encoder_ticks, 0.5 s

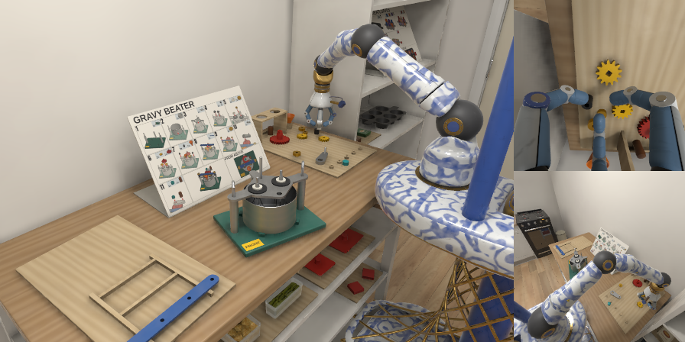R joints -3 55 -36 75 33 60 -101, 602 -171 931, 0 0 -100, 45 89 0, 34, tips 0 -26 133, 21 12 132, -22 12 133. Torso joints 585. Base. Camera -200 1094 1526, 59 -65 -47, -74 -67 0
2013,2673,1639,2901,2428,2734,900,34,0,-26,133,21,12,132,-22,12,133,585,0,0,2048

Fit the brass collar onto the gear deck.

2060,2737,1689,2712,2382,2818,670,34,0,-26,133,22,12,132,-22,12,132,585,0,0,2048
